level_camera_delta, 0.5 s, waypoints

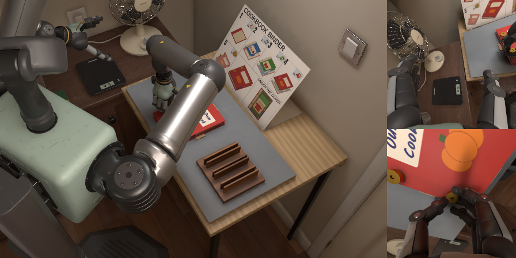R -105 1130 942, 0 100 0, -56 0 -83, 14, tips 0 -15 144, 23 9 145, 0 17 147, -23 2 142. L -330 909 1067, 60 58 55, 35 43 -83, 126, tips 0 76 145, 23 -74 147, 0 -74 147, -23 -74 147. Base. Camera 1195, 0 81 59, 100 0 0

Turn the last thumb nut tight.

R507500500499622500486t500520490i500494497m500481493r500500500 L500500500 B500500500
